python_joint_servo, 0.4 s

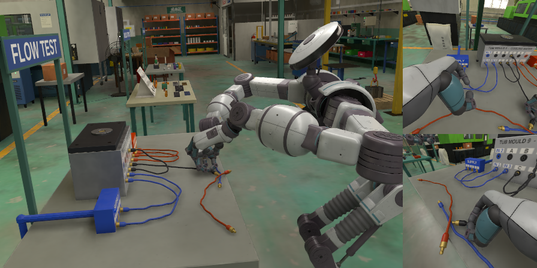R joints 126 51 -110 118 -82 26 -152, 613 -10 8, -36 42 -83, 77 64 -1, 0, tips 25 46 134, 28 65 135, 9 54 86. L joints 139 90 -97 135 -110 54 -95, 617 301 196, 18 -53 -83, -94 -33 1, 9, tips 24 -37 133, 26 -80 135, 8 -54 93. Torso joints 314. Base. Camera 516 1609 667, 8 -96 -28, -100 -6 -5
right.servo_j([2.203, 0.896, -1.919, 2.051, -1.439, 0.461, -2.649])
right.gripper.move(0.000)
right.move_thumb(0.025, 0.046, 0.134)
right.move_index(0.028, 0.065, 0.135)
right.move_middle(0.009, 0.054, 0.086)
left.servo_j([2.423, 1.563, -1.687, 2.364, -1.928, 0.936, -1.661])
left.gripper.move(0.009)
left.move_thumb(0.024, -0.037, 0.133)
left.move_index(0.026, -0.080, 0.135)
left.move_middle(0.008, -0.054, 0.093)
torso.move(0.314)
base.move(0.000, 0.000, 0.000)

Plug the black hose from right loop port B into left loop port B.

right.servo_j([2.268, 0.916, -1.876, 2.082, -1.388, 0.529, -2.623])
right.move_thumb(0.026, 0.061, 0.125)
right.move_index(0.031, 0.050, 0.126)
right.move_middle(0.009, 0.054, 0.080)
left.servo_j([2.421, 1.563, -1.689, 2.364, -1.931, 0.934, -1.660])
torso.move(0.315)
